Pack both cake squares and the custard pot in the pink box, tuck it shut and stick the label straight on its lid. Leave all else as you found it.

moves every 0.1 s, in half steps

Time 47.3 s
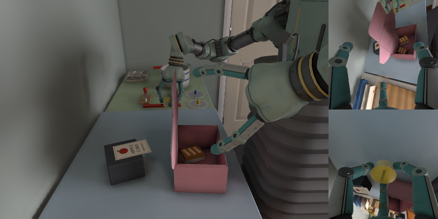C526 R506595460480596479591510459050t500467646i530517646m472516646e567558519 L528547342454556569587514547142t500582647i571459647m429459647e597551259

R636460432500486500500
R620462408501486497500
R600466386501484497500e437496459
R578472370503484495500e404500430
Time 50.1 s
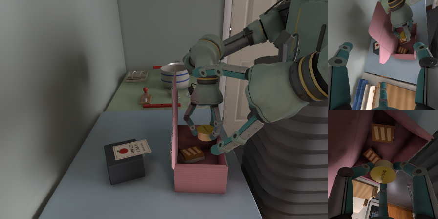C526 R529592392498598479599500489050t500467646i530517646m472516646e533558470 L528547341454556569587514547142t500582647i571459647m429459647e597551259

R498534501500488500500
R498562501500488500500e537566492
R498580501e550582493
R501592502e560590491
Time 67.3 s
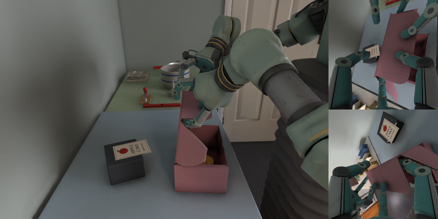C526 R518564406446568450574567511068t500458647i537519647m463521647e572562490 L515564378458568560585507552067t500542647i536479646m466477646e560547280

R483460545455526430500e496448535 L473458462530474421500m498502500
R478462551474514439500i500501500 L470462457513486435500
R474466552493500452500i500501500 L463466457498500453500
R473472548507488470500m501500499 L465472461487512473500m499500500
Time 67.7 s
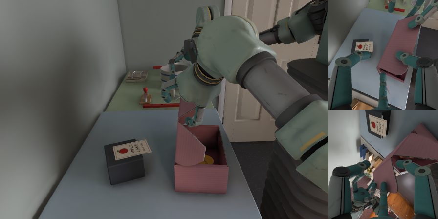C526 R515558413465573441593535489068t500458647i536520647m465522647e571553495 L511559372480573565573467560067t500542647i536479646m464479646e559543280

R477478541511482482500m500499499 L468478466484518484500
R486486528510486491500m499499500 L480486477487516493500
hold
Rm499499500 L498494494
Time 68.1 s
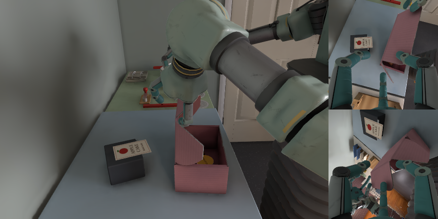C526 R512556418476578443596528498068t500458647i536521647m464522647e568546496 L507556368490579561575466556068t500542647i536479646m464479646e555535281

hold
hold
hold
R511506496512488513500t500498500i502501500m498501500 L513508500490510514500t500502500i502499500m498499500
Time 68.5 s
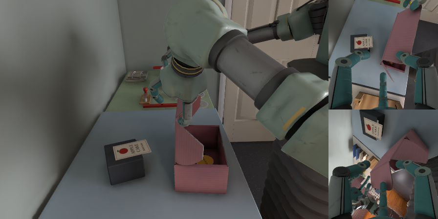C526 R512556418476579443596528499067t500458647i536521647m464521647e568546496 L507556367490579561575466556068t500542647i536479646m464479646e555535281

R521516493524478524500 L523516499482522529500
R536530493536474533500 L537530497473526540500
R544542493536480535500 L542542495473522542500
R542552493518492524500 L541552498488508527500t500501500
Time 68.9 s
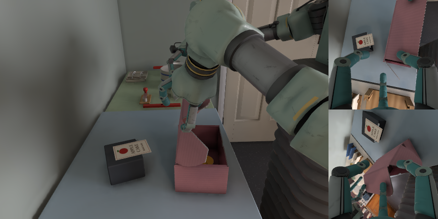C526 R516561418470583453590541515071t500456647i538522647m462521647e568547495 L511561367481583552586488550071t500544646i538478646m462478646e556534279

R532558490496502508500 L534560500506498506500
R520558485474510491500m500501500e543578497 L524560509523488486500e531578490
R512556479465516482500 L518558517532484475500
R510552472464514480500m500502500 L514550525531486471500
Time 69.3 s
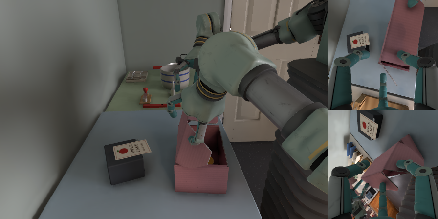C526 R520570416470578446591540507071t500456647i538522647m462521646e574556496 L515570368483579559583479552072t500544646i538478646m462478646e561543277

R509546468467510481500 L517544528528490475500
R514542466474502485500i499501500 L521536527519498481500
R521540468482496491500m501502501 L528536523515504487500
R530538474491494497500i496503500 L535538516507508496500m499504500
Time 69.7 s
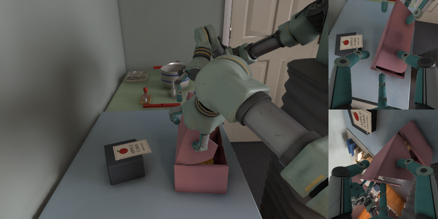C526 R521575412474574437594534501073t500456647i540521646m461522646e579564494 L517575372488574566579466551073t500544646i538478646m462474646e563551278

R534538483499492503500i496502500 L539540511503510501500m499505500
R535538491504490505500i496502500 L541540504497512505500
R534536496506490506500 L535536497496510508500t500497500i497502500m503503500
R523526499506492505500m502500500 L524526497495508506500t500493499i492505499m508503499
